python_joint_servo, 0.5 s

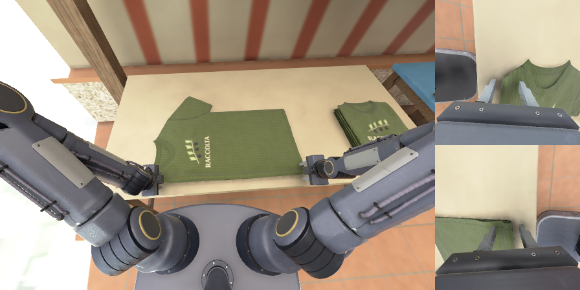R joints 35 26 -9 131 -45 -6 -93, 336 -373 26, 34 2 -94, -94 -6 -34, 50. L joints 28 33 8 151 -152 34 41, 291 251 27, 34 3 -94, 94 7 34, 49. Torso joints 533. Base. Camera 40 0 731, 52 0 -86, 1 -100 0
right.servo_j([0.610, 0.460, -0.151, 2.284, -0.789, -0.100, -1.624])
right.gripper.move(0.050)
left.servo_j([0.483, 0.584, 0.138, 2.628, -2.646, 0.599, 0.712])
left.gripper.move(0.049)
torso.move(0.533)
base.move(0.000, 0.000, 0.000)

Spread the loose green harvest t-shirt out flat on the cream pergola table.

right.servo_j([0.676, 0.387, 0.021, 2.240, -0.773, 0.171, -1.593])
left.servo_j([0.191, 0.441, -0.092, 2.570, -2.217, 0.314, 0.391])
left.gripper.move(0.050)
